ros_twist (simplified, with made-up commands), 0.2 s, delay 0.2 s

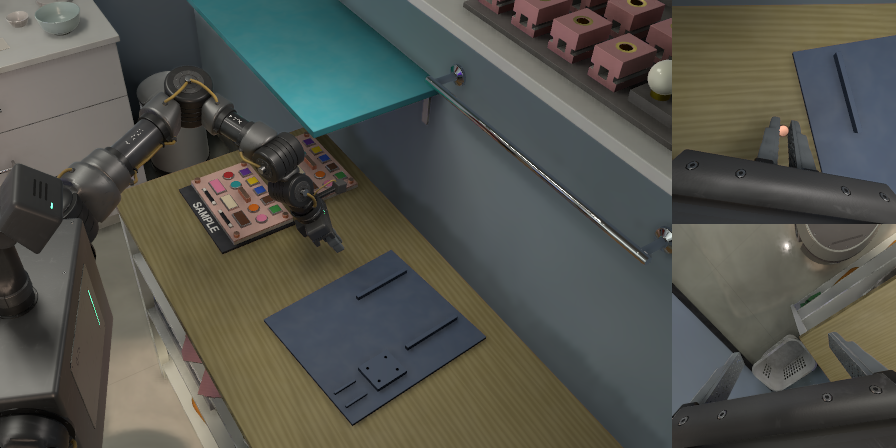R 417 -451 257, 0 0 -100, 0 100 0, 110. L 597 396 59, 47 2 -88, 6 -100 0, 12. Base. Camera 421 -803 1289, 10 71 -69, 99 -14 0

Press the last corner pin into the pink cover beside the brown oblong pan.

right_twist: {linear: {x: 0.000, y: 0.000, z: 0.000}, angular: {x: 0.00, y: 0.00, z: 0.00}}
right_gripper: {position: 0.110}
left_twist: {linear: {x: -0.054, y: 0.236, z: -0.001}, angular: {x: -0.01, y: -0.01, z: 0.09}}
left_gripper: {position: 0.000}
cmd_vel: {linear: {x: 0.000, y: 0.000}, angular: {z: 0.00}}
